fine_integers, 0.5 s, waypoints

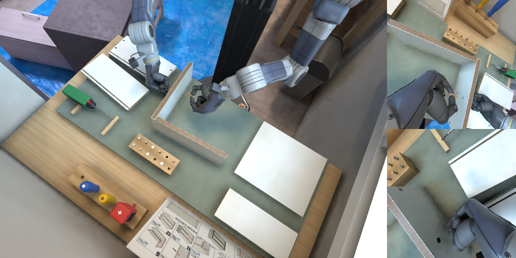R 370 -166 73, 9 86 -50, 28 -50 -82, 0, tips 21 44 80, 18 47 124, 6 44 74, -10 40 66, -22 39 60. L 393 -69 159, -30 -83 -47, -65 -18 74, 0, tips 17 -35 106, 19 -54 108, 6 -44 65, -10 -41 58, -22 -42 52. Base. Camera 762 39 840, -35 -7 -93, -38 92 7
36977,-16573,7254,-20876,-2384,-2683,0,2091,4422,8024,1764,4741,12426,610,4404,7447,-1014,3994,6628,-2210,3860,5973,39291,-6902,15867,18478,-9235,1401,0,1735,-3538,10612,1876,-5389,10833,639,-4442,6466,-965,-4148,5792,-2159,-4150,5228,0,0,0

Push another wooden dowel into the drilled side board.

36983,-16568,7256,-20875,-2384,-2686,0,2086,4414,8017,1751,4833,12482,612,4403,7437,-1055,4023,6652,-2202,3863,5964,38285,-7557,10042,18211,-4609,1523,47,1839,-3906,10432,1925,-4970,10628,638,-4448,6464,-984,-4097,5865,-2131,-4153,5216,-2,-3,-1
